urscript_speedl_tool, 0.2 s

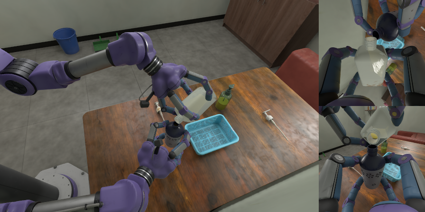R 68 562 277, 50 27 82, 51 68 -53, 83, tips 0 -52 179, 54 1 179, 1 51 178, -49 0 178. L 132 454 342, 72 63 -28, -68 72 -12, 98, tips 0 59 179, 60 -4 178, 4 -58 178, -59 4 178. Camera 1471, 3 80 59, 100 -3 0

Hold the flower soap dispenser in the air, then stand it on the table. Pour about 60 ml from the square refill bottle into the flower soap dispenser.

speedl(in_tool([0.000, 0.000, 0.000, 0.00, 0.00, 0.00]), a=5) # right
rq_move(167) # right
set_thumb([0.000, 0.000, 0.000]) # right
set_index([0.000, 0.000, 0.000]) # right
set_middle([0.000, 0.000, 0.000]) # right
set_ring([0.000, 0.000, 0.000]) # right
speedl(in_tool([0.012, -0.005, -0.010, 0.11, -0.05, 0.10]), a=5) # left
rq_move(147) # left
set_thumb([0.000, 0.000, 0.000]) # left
set_index([0.000, 0.000, 0.000]) # left
set_middle([0.000, 0.000, 0.000]) # left
set_ring([0.000, 0.000, 0.000]) # left
